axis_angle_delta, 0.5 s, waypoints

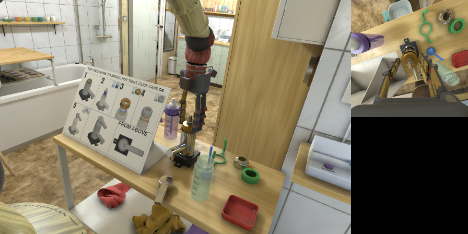R 582 266 153, 0 0 -100, 16 -99 0, 59. Camera 141 -274 503, 52 74 -43, 84 -54 8

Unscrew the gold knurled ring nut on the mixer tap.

position: 0.0 0.0 0.0; rotation: 0.00 0.00 -1.00 59.1
